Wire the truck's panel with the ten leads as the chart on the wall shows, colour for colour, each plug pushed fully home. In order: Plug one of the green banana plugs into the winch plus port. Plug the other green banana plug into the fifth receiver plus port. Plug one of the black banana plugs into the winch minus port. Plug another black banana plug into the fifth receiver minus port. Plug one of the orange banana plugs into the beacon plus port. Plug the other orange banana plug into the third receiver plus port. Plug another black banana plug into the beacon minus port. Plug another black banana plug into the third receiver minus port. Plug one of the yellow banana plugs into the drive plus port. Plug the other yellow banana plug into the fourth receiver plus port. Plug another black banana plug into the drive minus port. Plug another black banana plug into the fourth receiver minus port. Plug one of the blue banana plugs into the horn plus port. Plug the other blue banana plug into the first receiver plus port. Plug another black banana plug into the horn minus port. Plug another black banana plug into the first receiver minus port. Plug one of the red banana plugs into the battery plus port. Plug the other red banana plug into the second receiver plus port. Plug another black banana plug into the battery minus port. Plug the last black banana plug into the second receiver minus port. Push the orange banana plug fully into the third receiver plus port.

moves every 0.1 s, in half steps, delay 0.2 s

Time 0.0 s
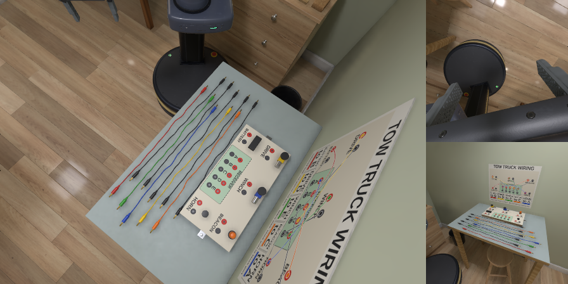C571 R419643401500600500400500494110e475548452

hold
B500498502
B502493506
B504485512
B506478519
B507471525
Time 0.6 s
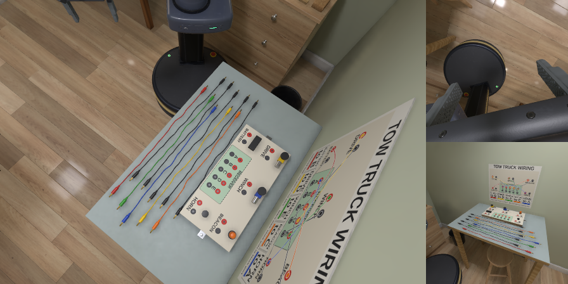C571 R418643399500600500400500492110e474548452

B509465531
R498500500 B511459536
B513452541
B514447546
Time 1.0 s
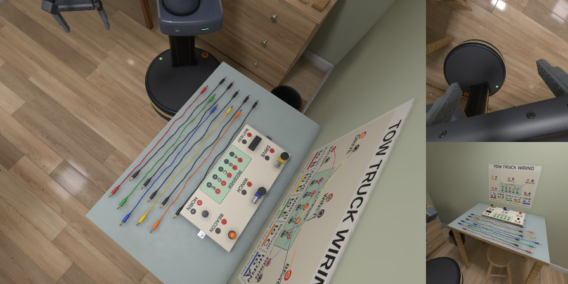C571 R412643389500600500401500484110e464548447

B516443550
B517439553
B518436556
B519433559
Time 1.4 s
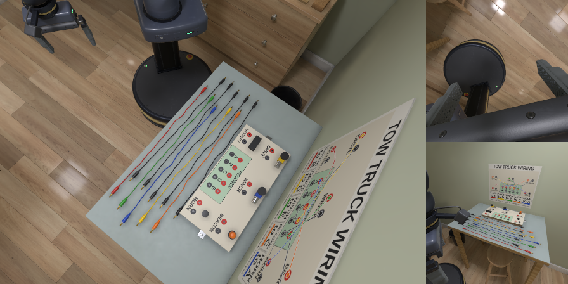C571 R404643370500600500404500470110e448548435

B520433559
B520431560
B520431560
B520431560
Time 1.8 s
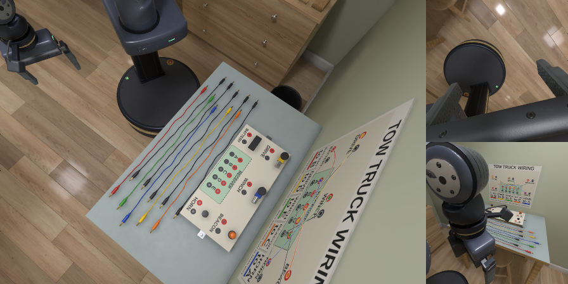C571 R397643344500600500411500454110e430548417

B519434558
B518436556
B517440553
B516442551
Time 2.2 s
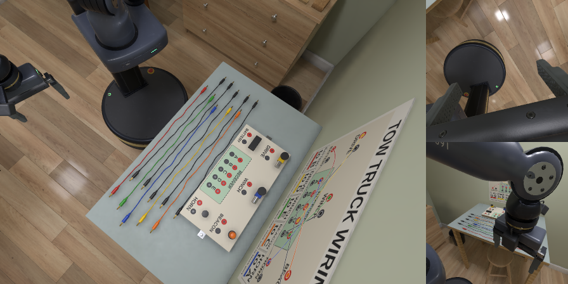C571 R396643318500600500421500439110e415548395

B515446546
B513451542
B511458537
B510463533
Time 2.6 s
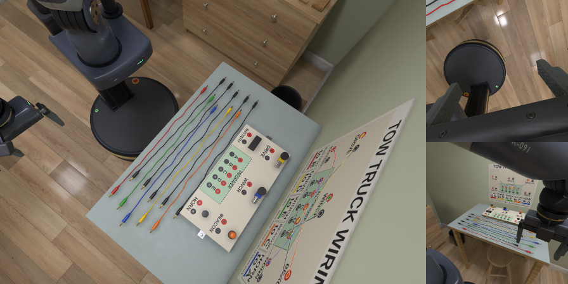C571 R398643296500600500431500428110e405548374

B508469527
B506476520
B504484514
B502491508
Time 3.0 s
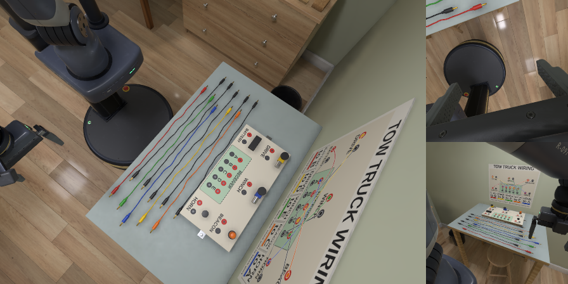C571 R401644283500600500438500422110e400548360

hold
hold
hold
hold
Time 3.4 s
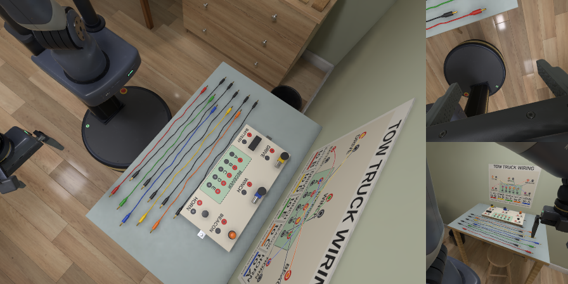C571 R402643280500600500440500420110e399548356

hold
R500506500e500506500
R500518500e500518500
R500530502e500532500
R500542502e500540500
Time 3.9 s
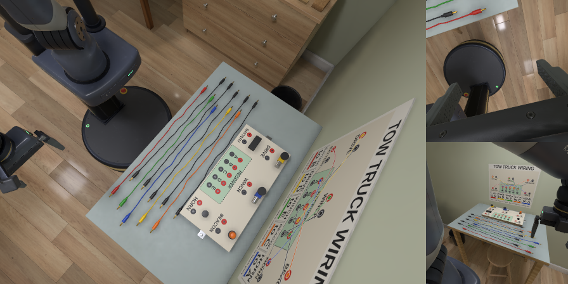C571 R402644280500600500440500420110e399548356

R500552500e501544496
R500552500e501544496
R500542500e500542500
R500538502e500542502
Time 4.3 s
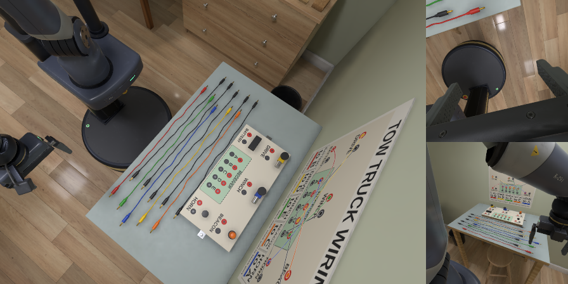C571 R402655280500600500440500420110e399557356

R500542502e500542500
R500542502e500542500
R500538500e500542500
R500540500e500542500
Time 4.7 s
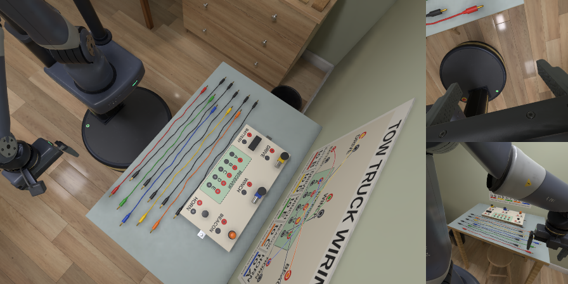C571 R402664280500600500440500420110e399566356

R500540500e500542500
R500540500e500542500
R500536500e500540502
R500528502e499538506
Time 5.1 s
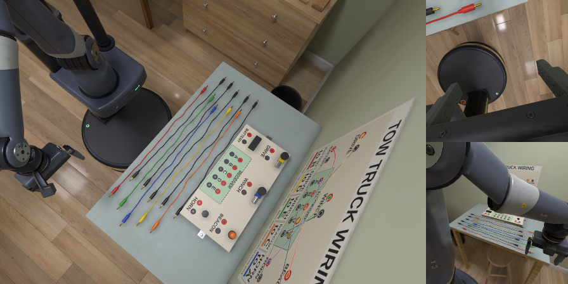C571 R402673280500600500440500420110e399575356

R500514502e499524506
hold
hold
R500502500
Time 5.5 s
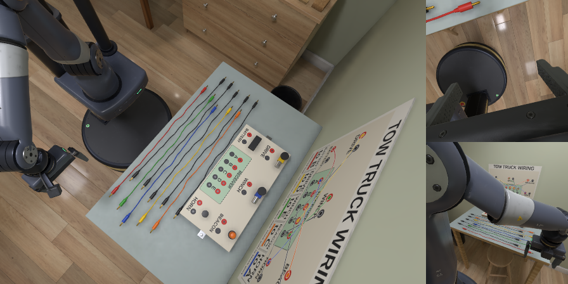C571 R402678280500600500440500420110e399583357

hold
R500502500500500500460
R509500507502504500460
R522500517506508501460
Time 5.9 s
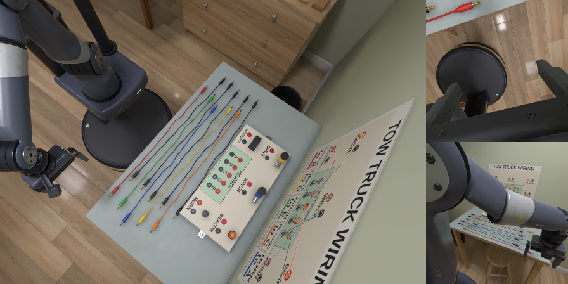C571 R402678280500600500440500420110e399582356

R542500532512514502460
R560500545518522503460
R575500557520528503460
R584500565524532503460
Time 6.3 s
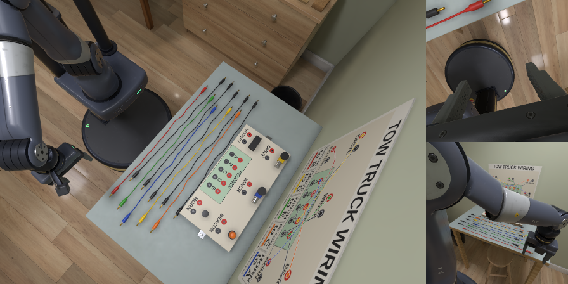C571 R409678285499600506433504426077e401582357

R589500567526532502465
R591500568526534502500
R591500568526534502500
R591502568524532501500
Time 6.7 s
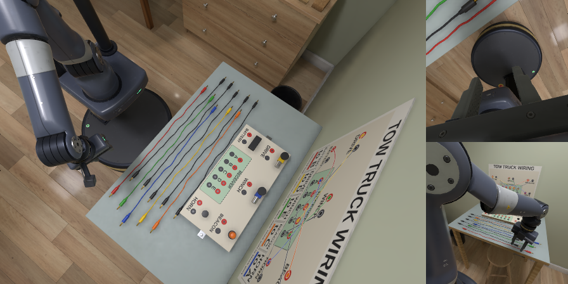C571 R427678299500597523417513445041e405582357

R593502570524532501500
R591502570526532502500
R591502568526532502500
R591502568524532501500
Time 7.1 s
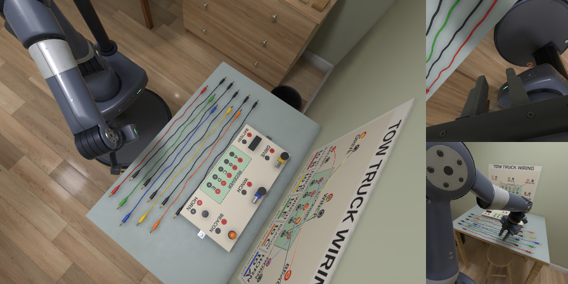C571 R447678314506592540406519470029e410583357

R591502568524532501500
R593502568524532501500
R593502568524534501500
R593502568524534501500
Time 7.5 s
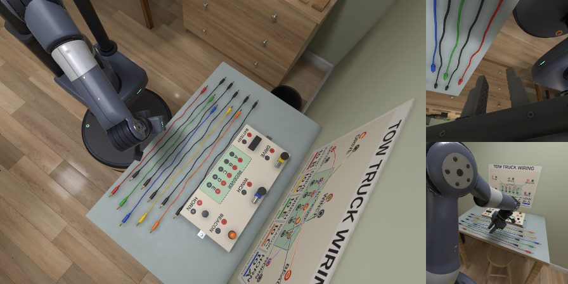C571 R467679329514583553402519496029e417585356

R593502568524532501500
R591502568524532501500
R591504568524534501500
R591504568524534501500
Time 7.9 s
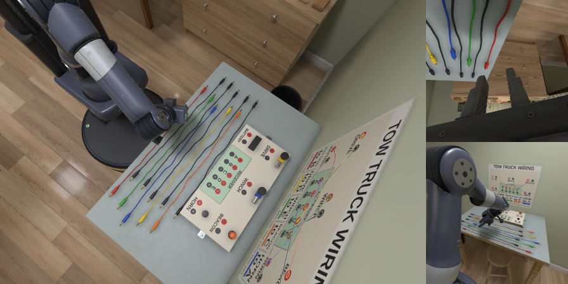C571 R488680344526574562404515523029e423586356

R588514563524532501500
R581528558522532501500
R560544543520530501500
R537556526516522500500
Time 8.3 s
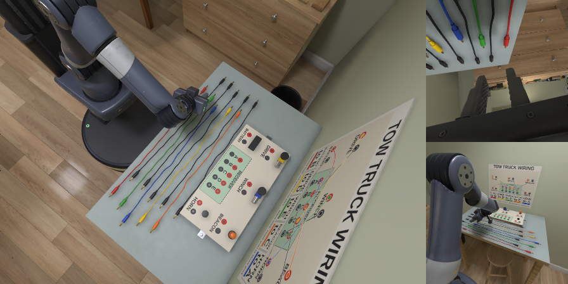C571 R507682358540563567412506547029e431589357

R517554510510516499500
R506542503506510499500
R500526498
hold
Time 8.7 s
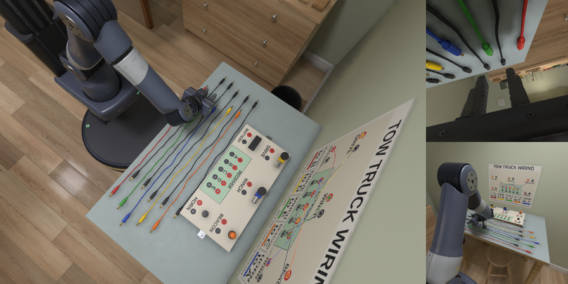C571 R514693364549557566420500560029e441594355

hold
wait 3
R498498502
hold
R498498500
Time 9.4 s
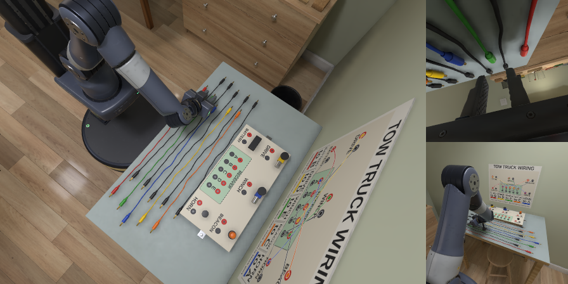C571 R514696363550556566420500560029e443596353

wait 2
R498500500500500500486
R500504500
R500508500
R502510500
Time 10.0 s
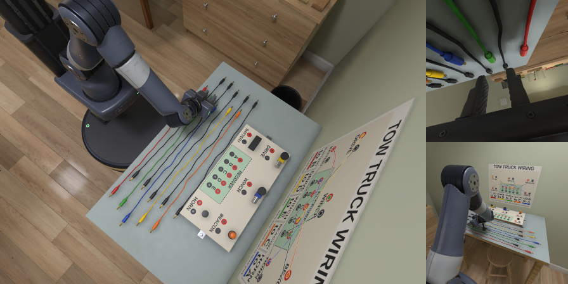C571 R514696363550556566420500560026e442596353

R502510500
R500510500
R498508500
R498510500
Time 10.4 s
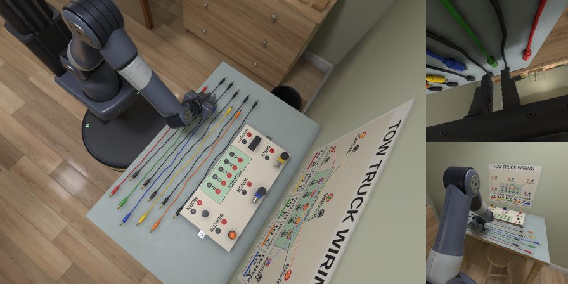C571 R515698363550556566420500560015e444597352

R498510500
R498510500
R498510500
R498510500
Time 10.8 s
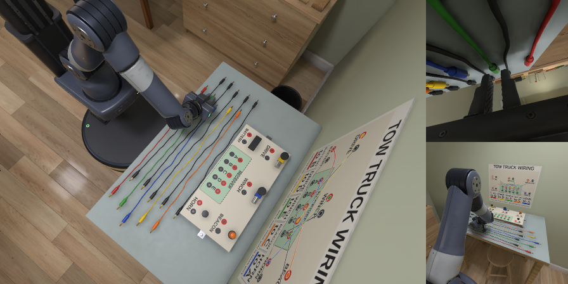C571 R515700363550556566420500560015e445598351

R498510500
R498510500
R498498500
hold
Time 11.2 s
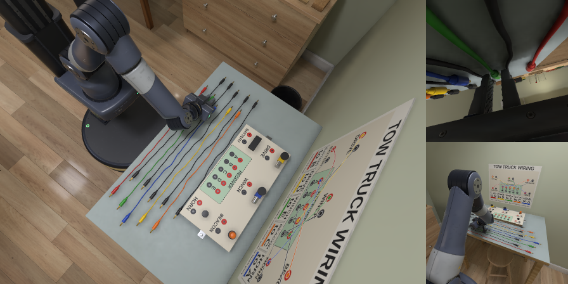C571 R515702363550556566420500560015e447599351

hold
hold
hold
hold
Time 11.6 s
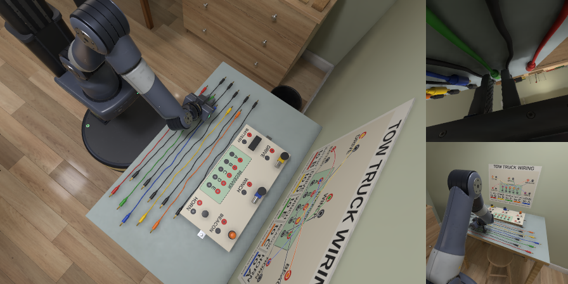C571 R515702363550556566420500560015e446599351

hold
R498500500500500500486
hold
hold
hold
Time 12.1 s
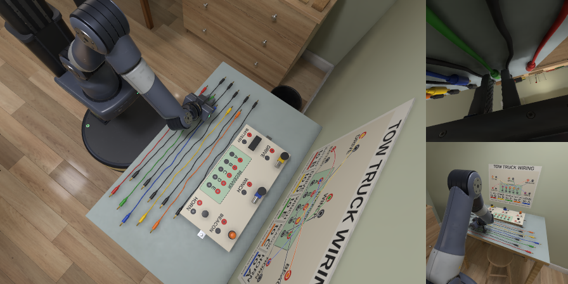C571 R515702363550556566420500560013e446599351

R500500500
hold
hold
R500496500
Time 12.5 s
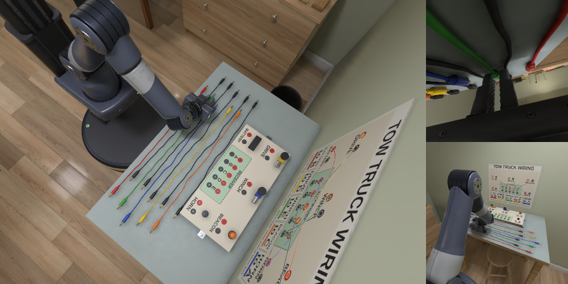C571 R515702363550556566420500560010e446599351

R502480502498500500500
R505462509496500499500
R519458533492496499500
R540464558486490498500
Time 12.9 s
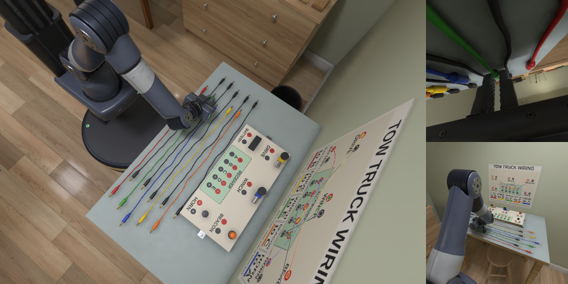C571 R515701363550556566420500560010e446598351

R557476581482486497500
R566488590478484497500
R568490591477482495500
R564480574475480494500
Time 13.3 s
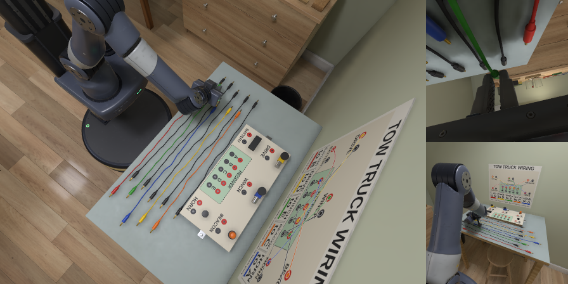C571 R523694375546562563417506555010e445594361

R543454512475482494500
R516430446477484495500
R499426409474482496500
R496440400470478496500
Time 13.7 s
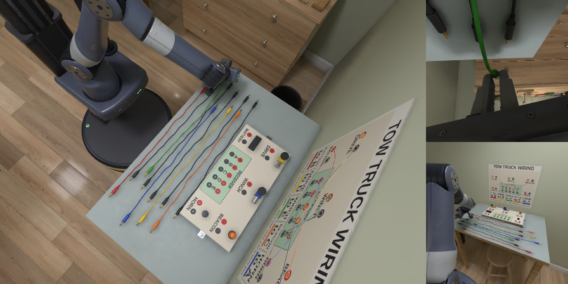C571 R537689388540572557410518540010e448594370

R499460397464474495500
R499474393458472494500
R501488393456470494500
R503496395456468494500
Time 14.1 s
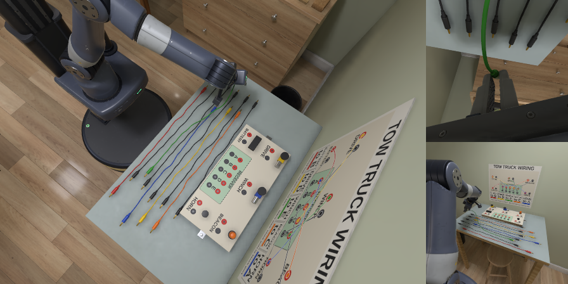C571 R537676367534582545406528520010e444593366

R503500397454468493500
R502500399454468493500
R503500397454468493500
R503500395452468493500
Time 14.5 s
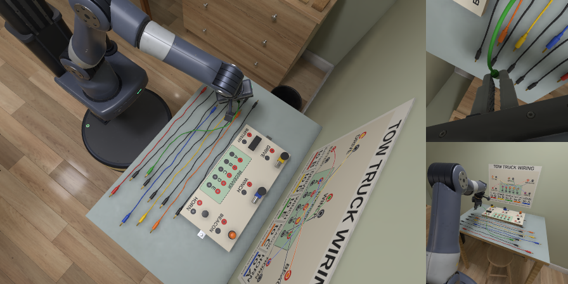C571 R538674344530592524407534487010e445594362

R501500397452468493500
R503500397454468493500
R503502397454468493500
R503504395454468493500
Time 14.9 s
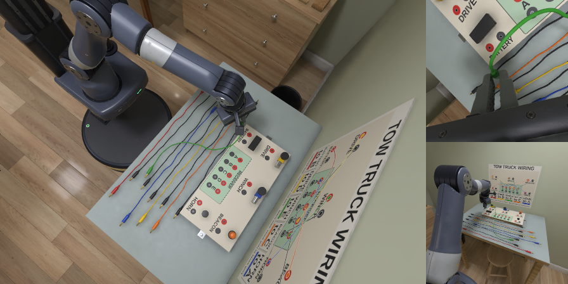C571 R538674322532595499415528454010e446596359

R499514395457470492500
R497532396461472492500
R495556406468478495500
R499568421478486497500
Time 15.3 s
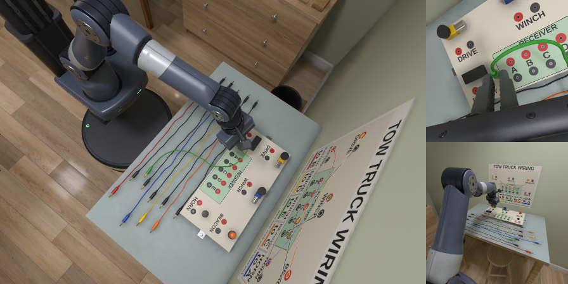C571 R539675299539589477430512429010e447598354

R515556436488492496500
R532534448
R534516462498500500500
R528506476
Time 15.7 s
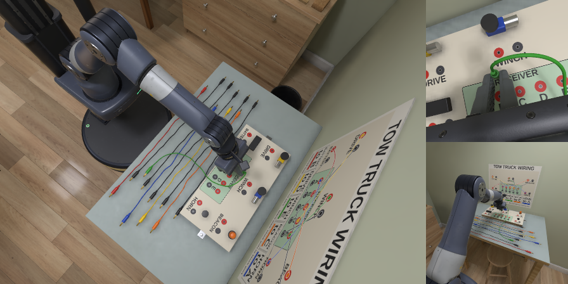C571 R541688281545583468440501420010e451605346

R516500490
hold
hold
hold
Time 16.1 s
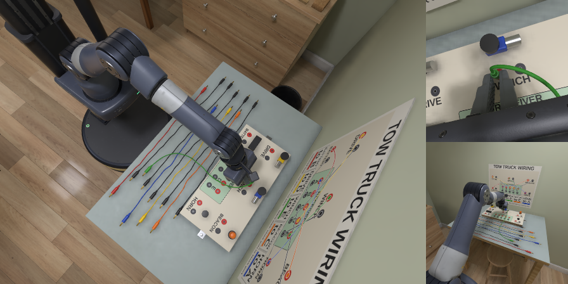C571 R547690275545583467440500420010e456612341

hold
hold
hold
hold
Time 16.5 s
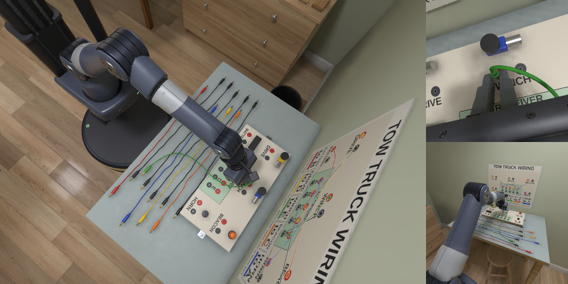C571 R547690275545583467440500420010e456612342

hold
R498500498
hold
R498502498
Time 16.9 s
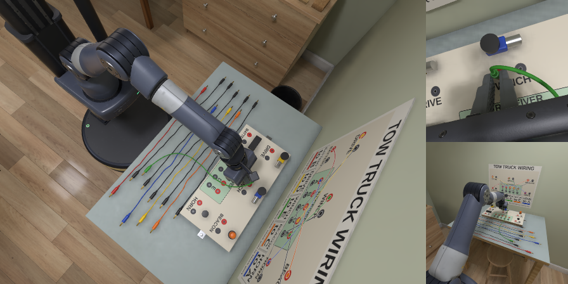C571 R547690275545583467440500420010e456612342

R498504500
R498504500
R498504500
R498506500
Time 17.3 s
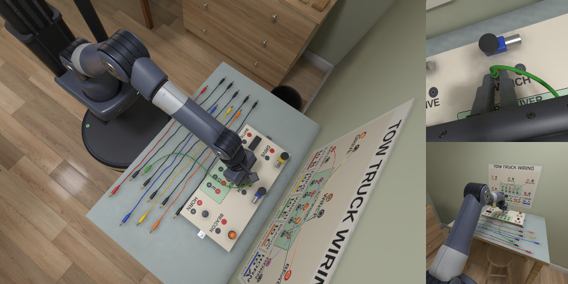C571 R547691275545583467440500420010e456613341

R498510500
R498514500
R498516502
hold
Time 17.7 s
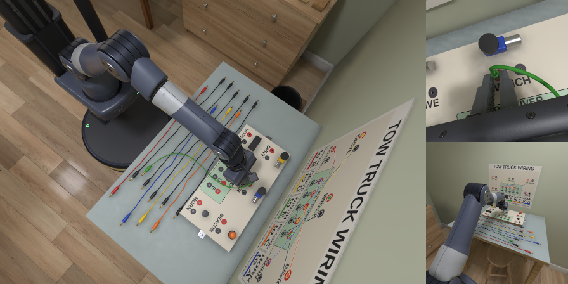C571 R547691275545582466440501420010e456613341

hold
R496518501
R498516502
R496514501
R496512501
R496510501
R495510503
hold
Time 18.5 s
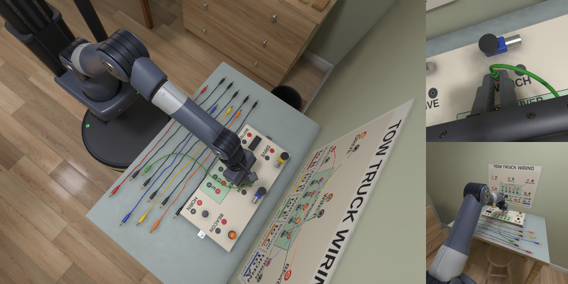C571 R547691275546582466440501420010e456612341

R497510504
R500508502
R498508502
hold
R496510499
